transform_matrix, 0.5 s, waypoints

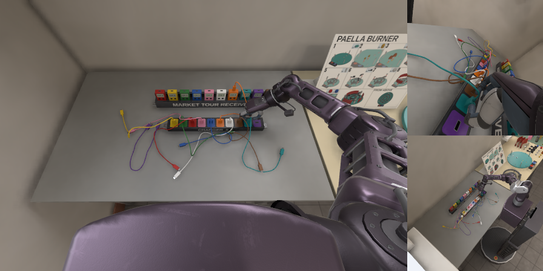R 486 -194 851, -5 5 -100, 0 100 5, 13, tips 14 21 91, 14 58 91, 5 36 60, -8 34 53, -18 33 48. Base. Head 0 63. Camera 115 -3 1431, 45 0 -89, 0 -100 0
matrix: -0.999 0.001 -0.050 0.486 -0.002 0.999 0.054 -0.194 0.050 0.054 -0.997 0.851; gripper: 0.013; thumb: 0.014 0.021 0.091; index: 0.014 0.058 0.091; middle: 0.005 0.036 0.060; ring: -0.008 0.034 0.053; little: -0.018 0.033 0.048
base: 0.000 0.000 0.000
head: -0.001 1.099

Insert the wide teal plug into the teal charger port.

matrix: -0.999 0.001 -0.050 0.484 -0.002 0.999 0.054 -0.193 0.050 0.054 -0.997 0.884; thumb: 0.014 0.022 0.091; index: 0.014 0.058 0.092; middle: 0.005 0.036 0.061; ring: -0.008 0.034 0.055; little: -0.018 0.033 0.049
head: 0.002 1.098
